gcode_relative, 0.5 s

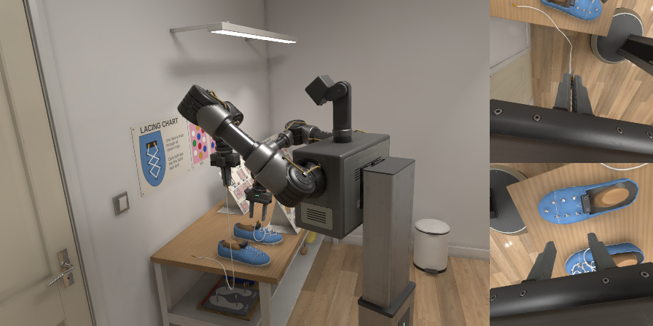R 491 -26 204, 7 14 -99, 96 27 10, 50. L 464 166 426, 0 0 -100, -96 -28 0, 4. Base. Camera -528 1070 852, 68 -69 -25, -73 -68 -7

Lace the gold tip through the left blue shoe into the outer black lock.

T1 G91 G1 X-22.3 Y20.7 Z-33.6 A14.1 B4.2 C1.7 S15.9
T2 G91 G1 X-35.5 Y-9.4 Z-132.5 A0.0 B0.0 C0.0 S0.0
